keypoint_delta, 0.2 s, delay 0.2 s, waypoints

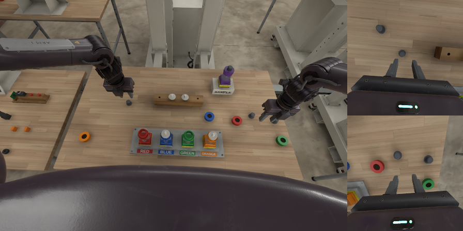R 411 608 307, 0 100 0, 100 0 -4, 38. L -224 598 427, 1 99 16, 100 0 -5, 38. Base. Head 2 62. Camera 692, 0 88 47, 100 0 0

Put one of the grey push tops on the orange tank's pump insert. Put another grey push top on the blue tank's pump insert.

R568522525503500499503499498 L436524564500498508500498507 B500500500 E502498
